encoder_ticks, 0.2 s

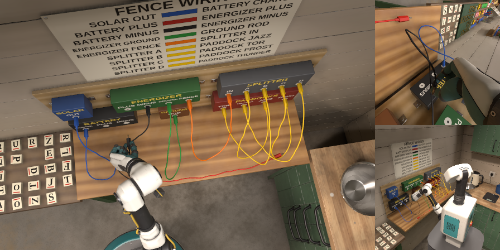R joints 24 6 123 27 -99 -100, 535 -217 177, 80 -25 -55, 4 93 -37, 2, tips 15 34 125, 16 58 126, 7 45 63, -10 43 55, -22 41 50. Torso joints 428. Base. Camera 244 -340 1293, 26 -8 -96, -29 -96 0
2316,2115,3445,2351,920,907,2,15,34,125,16,58,126,7,45,63,-10,43,55,-22,41,50,428,0,0,2048

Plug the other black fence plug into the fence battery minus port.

2305,2098,3361,2335,980,802,0,17,52,119,19,41,119,7,45,63,-11,44,55,-22,41,50,428,0,0,2048
